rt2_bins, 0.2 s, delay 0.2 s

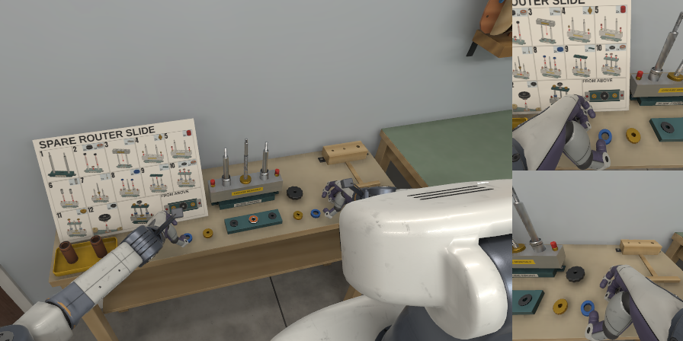R 614 -213 40, 18 54 -83, 95 -31 0, 28, tips 16 17 108, 16 77 108, 7 43 73, -10 40 65, -22 39 59. L 613 218 43, 16 -54 -83, -96 -29 0, 26, tips 16 -18 107, 16 -76 108, 7 -43 74, -10 -40 66, -21 -39 60. Base. Camera -32 203 890, 69 -21 -70, -26 -97 4

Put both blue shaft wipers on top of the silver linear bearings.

0 128 128 128 128 128 128 186 128 128 128 128 128 128 128 128 128 128 128 128 128 128 128 128 128 128 128 128 128 185 128 128 128 128 128 128 128 128 128 128 128 128 128 128 128 128 128 128
